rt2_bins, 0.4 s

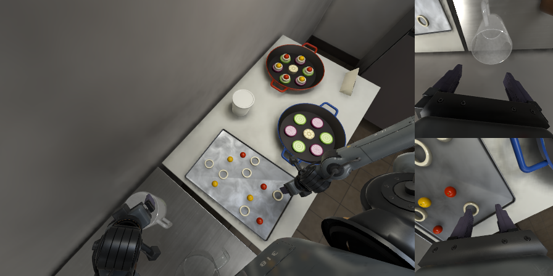R 84 -373 1074, 0 0 -100, -15 -99 0, 51. L 335 144 1291, 42 0 -91, 0 100 0, 94. Base. Head -35 69. Camera 206 -32 1893, 30 -21 -93, -57 -82 0

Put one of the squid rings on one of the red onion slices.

0 123 157 114 128 128 128 117 128 128 128 128 128 128 0 128 128 128 128 128
